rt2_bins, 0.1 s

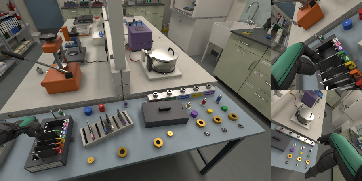R 428 -415 548, 0 0 -100, 100 0 0, 96, tips 15 -12 123, 21 106 124, 4 106 125, -13 107 122, -28 104 102. L 412 423 119, 7 -1 -100, -96 -26 -6, 0, tips 15 -41 124, 22 -52 125, 6 -53 125, -10 -43 56, -22 -42 51. Base. Head -2 41. Camera 85 -3 649, 75 -3 -66, -4 -100 0

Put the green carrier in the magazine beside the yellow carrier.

0 128 128 128 128 128 128 0 128 128 128 128 128 128 128 128 128 128 128 128 128 128 128 128 128 122 128 128 128 254 128 128 128 128 128 128 128 128 128 128 128 128 128 128 128 128 128 128 128 128
